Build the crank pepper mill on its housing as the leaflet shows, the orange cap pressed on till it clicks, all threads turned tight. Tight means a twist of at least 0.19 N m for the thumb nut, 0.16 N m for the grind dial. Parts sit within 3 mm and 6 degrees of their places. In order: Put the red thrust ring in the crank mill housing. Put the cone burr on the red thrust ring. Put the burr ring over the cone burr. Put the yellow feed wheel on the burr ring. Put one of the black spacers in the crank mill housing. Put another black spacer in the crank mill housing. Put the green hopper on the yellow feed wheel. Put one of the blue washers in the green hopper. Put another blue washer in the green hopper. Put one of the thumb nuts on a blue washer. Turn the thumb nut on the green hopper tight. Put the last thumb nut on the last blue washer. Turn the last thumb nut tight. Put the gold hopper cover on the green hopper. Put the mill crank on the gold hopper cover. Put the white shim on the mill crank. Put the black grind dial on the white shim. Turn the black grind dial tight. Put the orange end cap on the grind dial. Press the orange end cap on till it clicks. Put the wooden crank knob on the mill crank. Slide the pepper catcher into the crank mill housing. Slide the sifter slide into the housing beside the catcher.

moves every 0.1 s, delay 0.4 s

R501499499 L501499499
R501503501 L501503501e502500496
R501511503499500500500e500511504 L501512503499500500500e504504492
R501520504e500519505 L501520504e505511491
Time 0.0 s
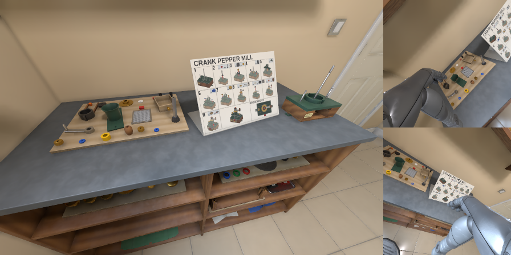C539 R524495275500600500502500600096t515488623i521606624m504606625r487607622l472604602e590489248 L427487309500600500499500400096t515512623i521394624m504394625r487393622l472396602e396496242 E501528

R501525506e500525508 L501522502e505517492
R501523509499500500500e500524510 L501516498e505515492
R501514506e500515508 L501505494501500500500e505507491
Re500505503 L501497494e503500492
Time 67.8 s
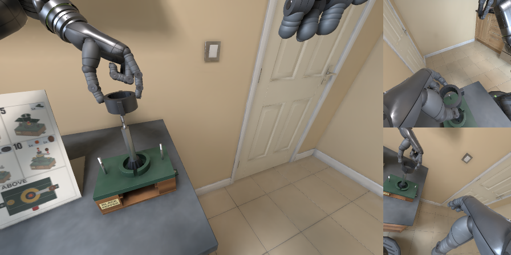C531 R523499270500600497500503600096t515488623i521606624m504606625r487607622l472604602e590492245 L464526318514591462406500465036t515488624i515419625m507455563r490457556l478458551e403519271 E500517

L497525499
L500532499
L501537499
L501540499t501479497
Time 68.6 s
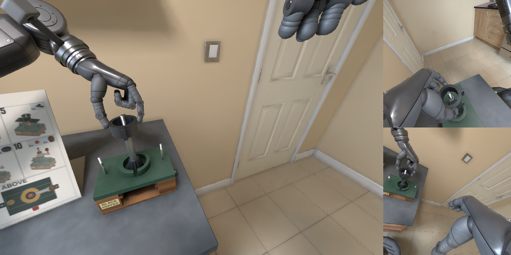C531 R523499270500600497500503600096t515488623i521606624m504606625r487607622l472604602e590492245 L462545319513591462406499467036t515488624i515419625m507455563r490457556l478458551e395528270 E500517

L501521499
L500511499
hold
hold
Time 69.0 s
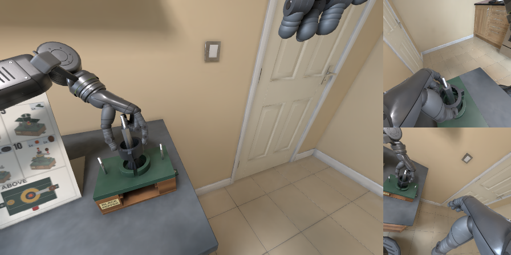C531 R523499270500600497500503600096t515488623i521606624m504606625r487607622l472604602e590492244 L462559319513591462406499467036t515488624i515419625m507455563r490457556l478458551e392533269 E500517

hold
hold
L502499499499499500500
L502501499
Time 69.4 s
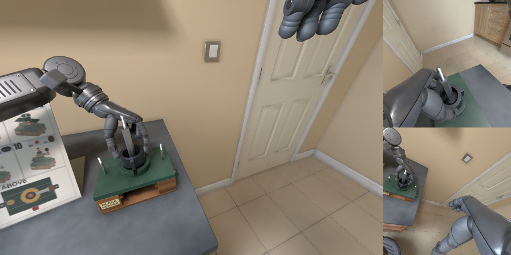C531 R523499270500600497500503600096t515488623i521606624m504606625r487607622l472604602e590492244 L462564319513591462406499467036t515488624i515419625m507455563r490457556l478458551e390535269 E500517

L502503499
L501502499
L501502499
L500501499
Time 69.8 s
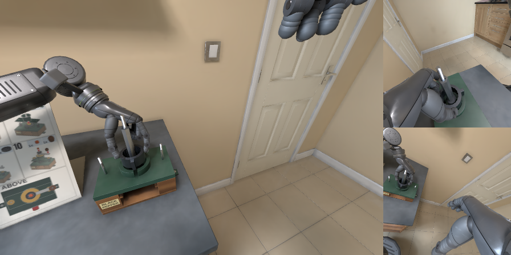C531 R523499270500600497500503600096t515488623i521606624m504606625r487607622l472604602e590492245 L462564319513591461406499466036t515488624i515419625m507455563r490457556l478458551e390535269 E500517

L500502499
L501503499
L501504499
L501503499
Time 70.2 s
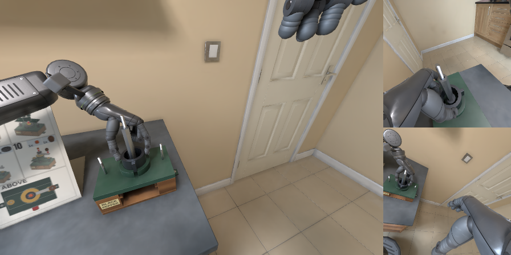C531 R523499270500600497500503600096t515488623i521606624m504606625r487607622l472604602e590492244 L462565319513591461406499466036t515488624i515419625m507455563r490457556l478458551e390536269 E500517

L501503499
L501503499
hold
hold
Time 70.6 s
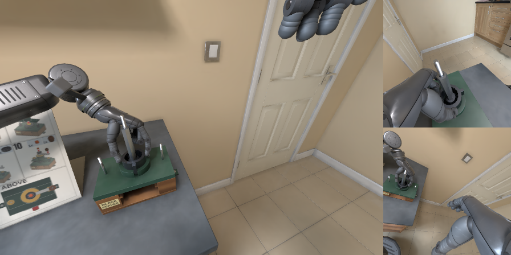C531 R523499270500600497500503600096t515488623i521606624m504606625r487607622l472604602e590492244 L462567319513591461406499466036t515488624i515419625m507455563r490457556l478458551e390537269 E500517

hold
L500499499t501484498i501516498
Lt500494500i500505500
Lt500501500i500499500
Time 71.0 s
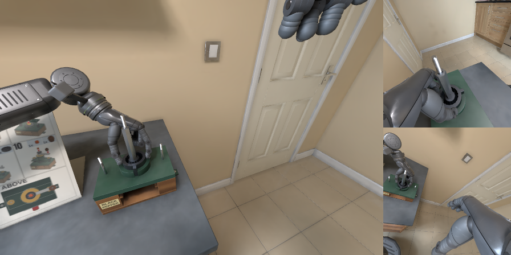C531 R523499270500600497500503600096t515488623i521606624m504606625r487607622l472604602e590492244 L462569319513591461406499466036t515488624i515419625m507455563r490457556l478458551e389537269 E500517

Lt500501500i500499500
Lt500502500i500498500
Lt500502500i500498500
Lt500506500i500494500m500501502r500501501l500501501
Li500493500m500501505r500501502
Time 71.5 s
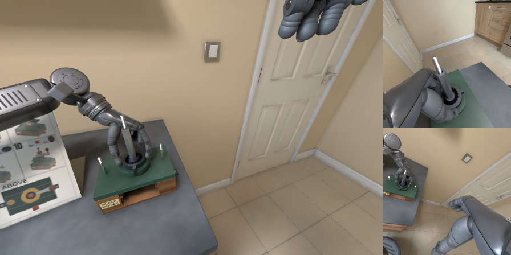C531 R523499271500600497500503600096t515488623i521606624m504606625r487607622l472604602e590492245 L462569319514591461406499466039t514490624i515417625m507455563r490457556l478458551e389537269 E500517

Li500495500m500500506r500502506l501502505
Li500499500m500500506r500501504l501501504
L501497499m500500506
L500492502m500501505r500502503l500500502
L499486506r500502503
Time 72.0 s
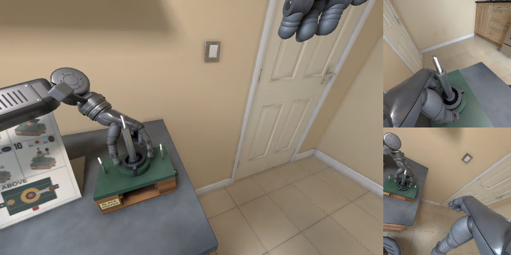C531 R523499271500600497500503600096t515488623i521606624m504606625r487607622l472604602e590492245 L462569319513591461406499466047t514495625i515411625m507456566r490458557l478459552e389537269 E500517

L496485512m500500502r500501503l500500502
L495487515r500500502l500500502
L496493511
L499497504r500499501l500500502
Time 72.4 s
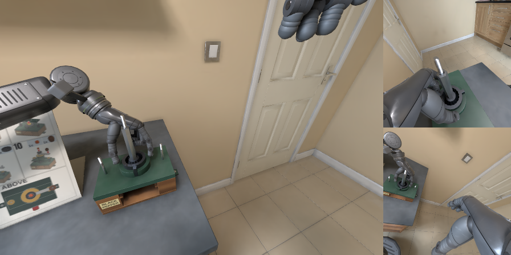C531 R523499271500600497500503600096t515488623i521606624m504606625r487607622l472604602e590492245 L462568320514591461406499466048t514496624i515410625m507456573r490460562l479460556e389537269 E500517

L500499500r500499501
hold
hold
L491494496500496500500t500495500i500505500e492503494
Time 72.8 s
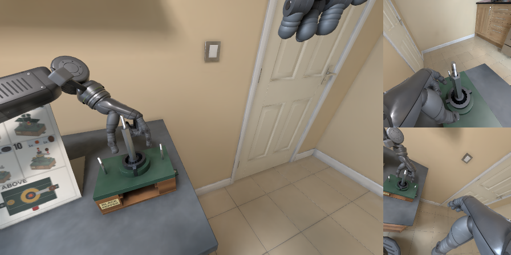C531 R523499271500600497500503600096t515488623i521606624m504606625r487607622l472604602e590492245 L460564325513591461406499466048t514496624i515410625m507456574r490461565l478461558e393535272 E500517

L480488494500491500500t500490500i500511500
L468481490500486500500t500489500i500512500
L462477488500483499500t500490500i500511500
L457476487500481499500t500492500i500505500
L456476487500481500500t500498500i500503500
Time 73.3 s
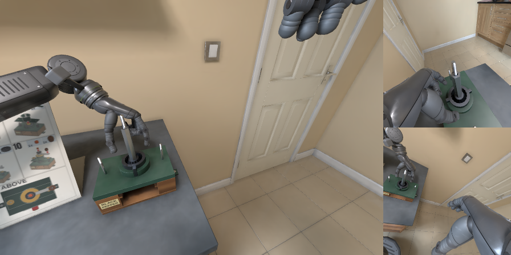C532 R523499270500600497500503600096t515488623i521606624m504606625r487607622l472604602e589492244 L457562324515591461408499461041t515492625i515415625m507456574r490460566l478460559e390536269 E500517

L457475487499481500500t500498500
L457475487499481500500t501499500i501505500
L457476487499481500500t501492499i501510499m500500498r500500499l501500499
L457476487500481500500t500499500i500500499m499500500r500500501l501500500
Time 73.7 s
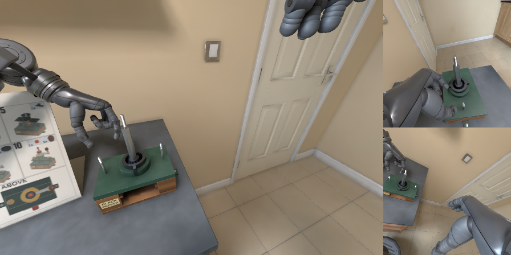C531 R523499270500600497500503600096t515488623i521606624m504606625r487607622l472604602e590492245 L441553320525591467420500440026t514482625i515425626m507456574r490460566l478460559e380535256 E500517

L458476487500481500500i499497500
L460477487500482500500t500503500m500500501
L468481489500486501500
L477485492500490501500i500499500
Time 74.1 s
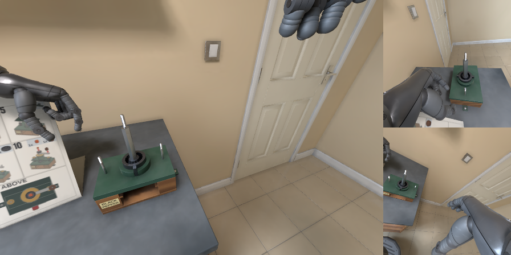C531 R523499270500600497500503600096t515488623i521606624m504606625r487607622l472604602e590492245 L426545316533590473436500423020t515478624i516431625m507456573r490460565l479460559e374535246 E500517

L488491496500494500500
L496496498
hold
hold
